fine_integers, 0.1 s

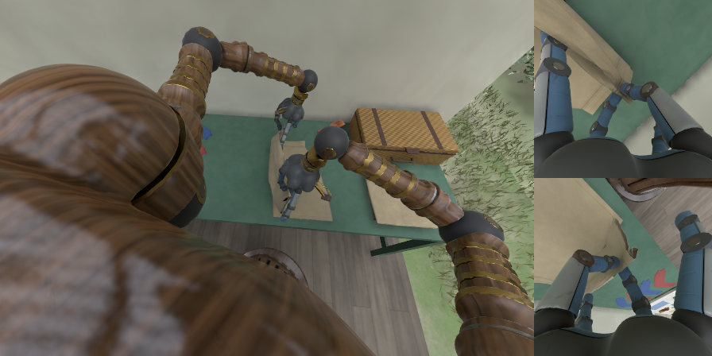R 371 169 1034, -17 27 -95, -50 81 32, 1, tips 0 -22 176, 116 0 177, 0 -1 176, -116 0 177. L 706 409 934, -17 26 -95, -50 81 31, 3, tips 0 7 178, 126 0 173, 0 -15 178, -127 0 172. Base. Head 37 60. Camera 91 43 1641, 39 30 -87, 60 -80 0
37144,16949,103380,8202,-28995,-4704,129,0,-2179,17607,11574,2,17706,-49,-90,17636,-11559,1,17662,70607,40914,93422,8329,-28960,-4522,275,0,712,17791,12601,-22,17301,15,-1523,17805,-12711,0,17234,0,0,0,6477,10496

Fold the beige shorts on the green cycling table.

39473,13104,101733,8134,-28790,-5167,0,0,-428,16545,11565,2,17713,40,-2830,15391,-11521,1,17678,71974,38863,92623,8164,-28820,-5172,0,0,-1472,16244,12909,0,17117,34,1671,15604,-12919,0,17130,2,-20,0,6480,10492
